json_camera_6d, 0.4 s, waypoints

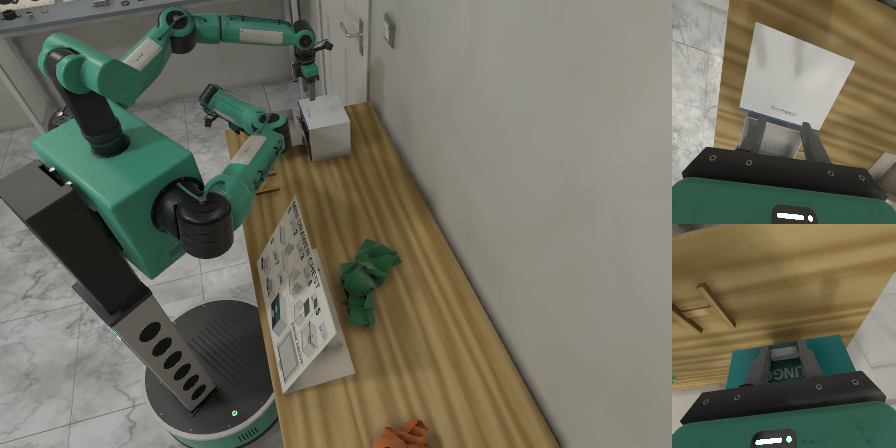R -293 -328 1616, 54 42 73, -27 -74 62, 39. L -94 -458 1548, 4 63 77, 40 70 -59, 50. Base. Camera 1148, -4 -63 -78
{"right": {"position": [-0.293, -0.328, 1.616], "rotation": [-0.796, 0.532, 0.290, -0.265, -0.736, 0.623], "gripper": 0.039}, "left": {"position": [-0.094, -0.458, 1.548], "rotation": [0.915, -0.335, 0.226, 0.402, 0.696, -0.595], "gripper": 0.050}, "base": [0.000, 0.000, 0.000]}

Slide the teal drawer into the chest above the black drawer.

{"right": {"position": [-0.210, -0.344, 1.629], "rotation": [-0.788, 0.537, 0.301, -0.265, -0.737, 0.622], "gripper": 0.000}, "left": {"position": [-0.094, -0.458, 1.548], "rotation": [0.915, -0.335, 0.226, 0.402, 0.696, -0.595], "gripper": 0.050}, "base": [0.000, 0.000, 0.000]}
